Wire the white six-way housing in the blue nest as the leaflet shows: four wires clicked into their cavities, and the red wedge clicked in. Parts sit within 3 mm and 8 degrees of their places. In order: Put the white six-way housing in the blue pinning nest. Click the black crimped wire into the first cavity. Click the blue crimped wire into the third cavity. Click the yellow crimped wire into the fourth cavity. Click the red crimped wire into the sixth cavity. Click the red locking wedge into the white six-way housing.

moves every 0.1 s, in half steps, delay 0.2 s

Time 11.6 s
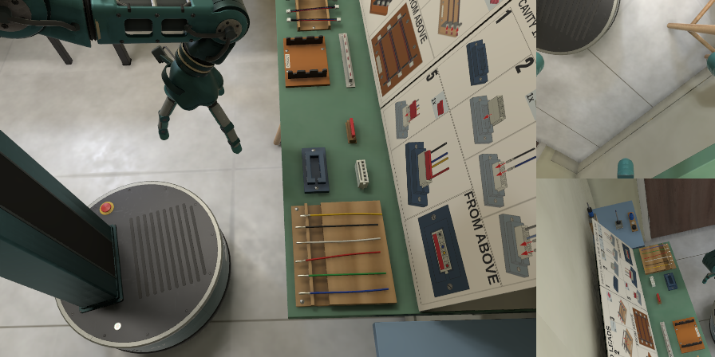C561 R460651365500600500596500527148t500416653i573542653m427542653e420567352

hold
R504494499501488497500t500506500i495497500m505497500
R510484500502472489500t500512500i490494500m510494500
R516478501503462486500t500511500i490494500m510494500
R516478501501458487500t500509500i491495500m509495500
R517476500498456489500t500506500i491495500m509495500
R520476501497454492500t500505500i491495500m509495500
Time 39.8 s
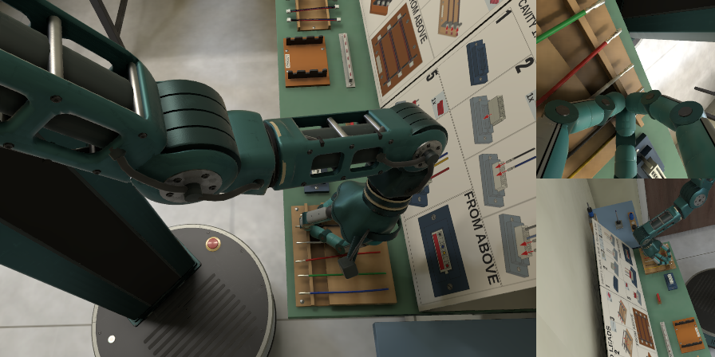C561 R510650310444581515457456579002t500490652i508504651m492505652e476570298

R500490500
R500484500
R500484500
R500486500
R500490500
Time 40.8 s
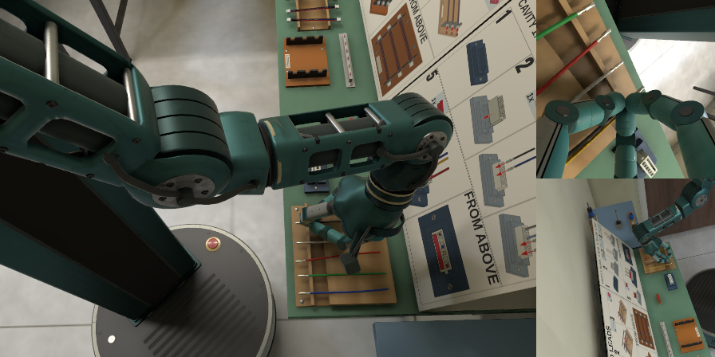C561 R510646310444581515457456579002t500490652i508504651m492505652e474571298

R503478505502494472500
R503488505503492469500
R505494507505492468500
R506496505505492468500
R506496505505492468500
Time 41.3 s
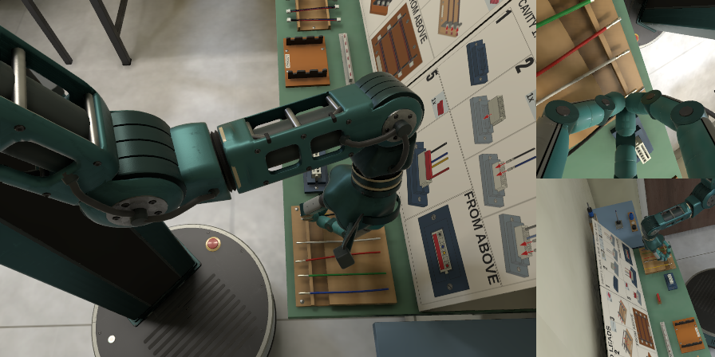C561 R512642311466593514442467574002t500490652i508504651m492505652e459577295

R506494505505492468500
R506494505503492466500
R506496505503492466500
R506496505503492466500
R507496507506492467500
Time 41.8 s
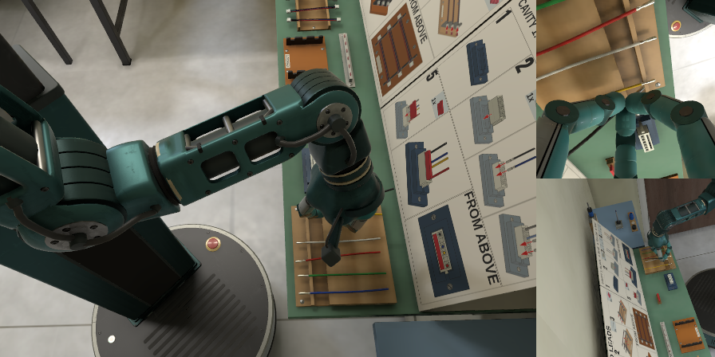C561 R515640312495599516429485568002t500490652i508504651m492505652e444581291

R510496508505490468500
R511494509503488469500
R512492511504486471500
R512494514504484471500
R513494515506484469500
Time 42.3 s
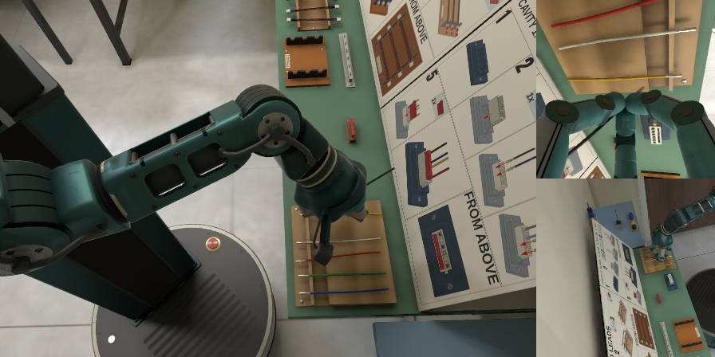C561 R518639315522595521420505560002t500490652i508504651m492505652e432581285

R511494516506482469500
R506494520505480472500
R503496522506478474500
R497498524509478477500
R493500525510476479500
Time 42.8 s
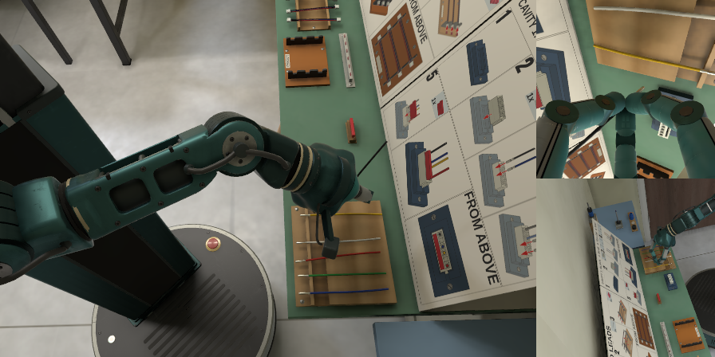C561 R521637321542585531415525546002t500490652i508504651m492505652e424581281

R488502525510474479500
R485504525511474480500
R483504524513472484500
R483504524514472485500
R481504525515472487500
